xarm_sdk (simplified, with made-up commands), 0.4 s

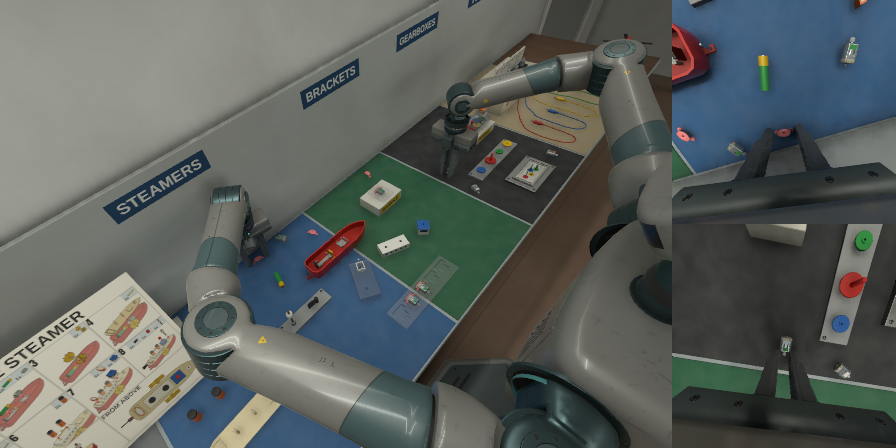R 568 -421 17, 0 0 -100, -100 -3 0, 17. L 783 218 16, 12 -2 -99, 16 99 0, 44. Base. Camera 173 387 786, 51 -40 -76, -70 -70 -11
right.set_servo_cartesian([567.8, -420.6, 17.2, 179.8, 0.1, -88.1])
right.set_gripper_position(113)
left.set_servo_cartesian([782.5, 217.6, 16.4, -179.9, 6.9, 170.7])
left.set_gripper_position(290)
base.move(0.0, 0.0, 0.0)

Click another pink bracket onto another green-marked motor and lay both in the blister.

right.set_servo_cartesian([567.9, -421.4, 16.6, 179.8, -0.3, -88.1])
right.set_gripper_position(0)
left.set_servo_cartesian([782.9, 217.9, 15.7, -180.0, 6.8, 171.2])
left.set_gripper_position(24)
base.move(-0.2, -0.2, 0.0)
